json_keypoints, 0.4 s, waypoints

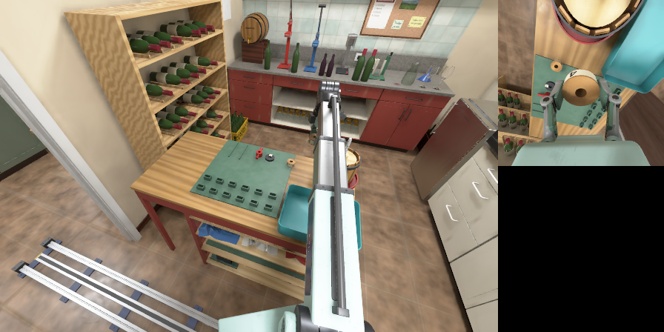R 745 -262 279, 1 0 -100, -99 11 -1, 56. Base. Camera 37 157 828, 72 -11 -69, -15 -99 0
{"arm": {"points": [744.6, -261.9, 399.4, 783.1, -266.4, 279.6, 707.4, -257.8, 279.2]}, "base": [0.0, 0.0, 0.000]}

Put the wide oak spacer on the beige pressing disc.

{"arm": {"points": [694.7, -402.9, 452.7, 728.2, -407.3, 332.9, 662.3, -399.8, 332.6]}, "base": [0.1, 0.2, 0.000]}
